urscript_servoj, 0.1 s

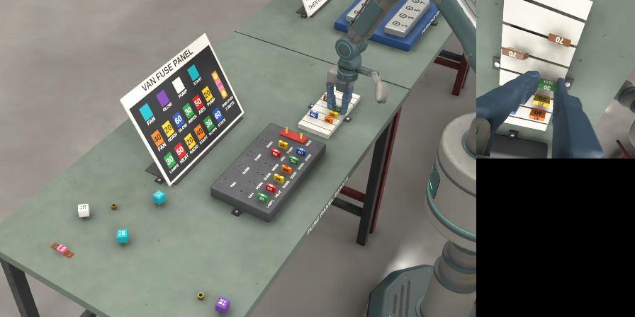R joints 29 44 112 1 24 -102, 473 -242 35, 0 0 -100, -95 30 0, 27. Torso joints 240. Base. Camera 385 1492 1346, 18 -72 -67, -97 -25 0
servoj([0.5026, 0.7685, 1.9478, 0.0093, 0.4209, -1.7797])
rq_move(177)
set_torso([0.240])
set_base([0.000, 0.000, 0.0000])

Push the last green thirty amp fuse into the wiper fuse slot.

servoj([0.4908, 0.6929, 1.9620, 0.0079, 0.4819, -1.7666])
rq_move(255)
